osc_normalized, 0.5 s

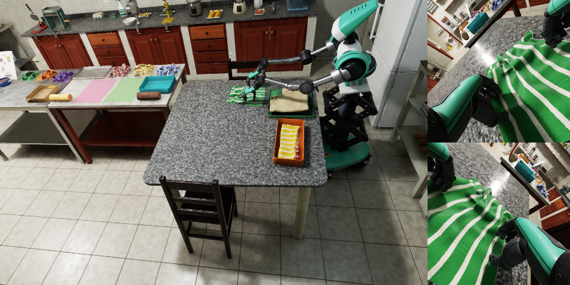R 728 -95 819, 0 0 -100, 100 9 0, 44, tips 15 17 124, 21 76 125, 4 76 125, -12 77 122, -27 80 109. L 731 105 818, 0 0 -100, -99 12 0, 44, tips 15 -18 125, 21 -76 125, 4 -76 125, -13 -77 122, -27 -79 109. Base. Camera 454 1964 2109, 24 -70 -68, -97 -21 -13

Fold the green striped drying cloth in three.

[0.023, -0.005, -0.108, 0.000, 0.000, 0.000, 0.08, 0.000, 0.000, 0.000, 0.000, 0.000, 0.000, 0.000, 0.000, 0.000, 0.000, 0.000, 0.000, 0.000, 0.000, 0.000, 0.025, 0.006, -0.100, 0.000, 0.000, 0.000, 0.08, 0.000, 0.000, 0.000, 0.000, 0.000, 0.000, 0.000, 0.000, 0.000, 0.000, 0.000, 0.000, 0.000, 0.000, 0.000, 0.000, 0.000, 0.000]
